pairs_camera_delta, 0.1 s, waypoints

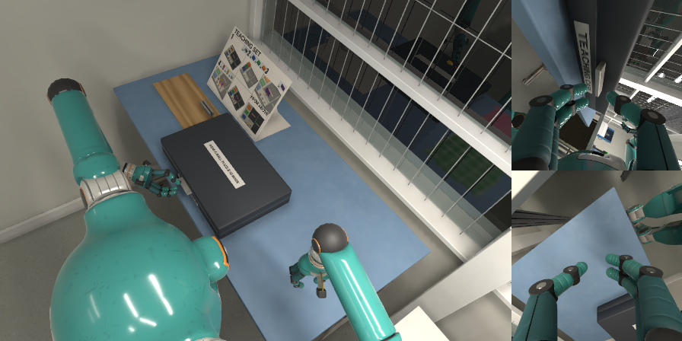R 139 285 932, -6 60 80, -100 0 -8, 26, tips 0 -22 145, 12 21 146, -12 21 146. L -289 56 1275, 91 32 27, 41 -70 -59, 26, tips 0 23 145, 12 -21 146, -12 -19 146. Base. Camera 1129, 7 -60 -80

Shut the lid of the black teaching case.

R: position x=-1 y=+0 z=+0 rotation rx=+0.0 ry=+0.1 rz=+0.2 grip=+1 thumb thumb_x=+0 thumb_y=+0 thumb_z=-1 index index_x=+0 index_y=+0 index_z=+0 middle middle_x=+0 middle_y=+0 middle_z=+0 | L: position x=-20 y=-16 z=-16 rotation rx=+0.0 ry=+0.1 rz=+0.0 grip=+13 thumb thumb_x=+0 thumb_y=+6 thumb_z=+1 index index_x=+0 index_y=-7 index_z=+0 middle middle_x=+0 middle_y=-8 middle_z=+0 | base forward=+0 left=+0 turn_left=+0.0
